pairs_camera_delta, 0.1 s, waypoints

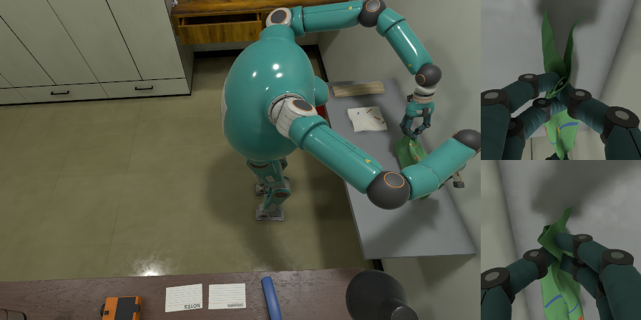R 671 72 930, 23 51 83, -97 15 17, 0, tips 0 -10 146, 12 1 146, -12 1 147. L 661 -99 1034, 20 75 63, 98 -12 -16, 0, tips 0 3 145, 12 -9 146, -12 1 145. Base. Camera 1840, -5 -53 -85

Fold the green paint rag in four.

R: position x=+7 y=-7 z=+5 rotation rx=-0.1 ry=+0.8 rz=-0.5 thumb thumb_x=+0 thumb_y=+23 thumb_z=-12 index index_x=+0 index_y=-16 index_z=-9 middle middle_x=+0 middle_y=-17 middle_z=-10 | L: position x=+7 y=-7 z=+5 rotation rx=+0.0 ry=+0.5 rz=-0.3 grip=+1 thumb thumb_x=+0 thumb_y=-8 thumb_z=-4 index index_x=+0 index_y=+6 index_z=-2 middle middle_x=+0 middle_y=+4 middle_z=-2 | base forward=+0 left=+0 turn_left=+0.0
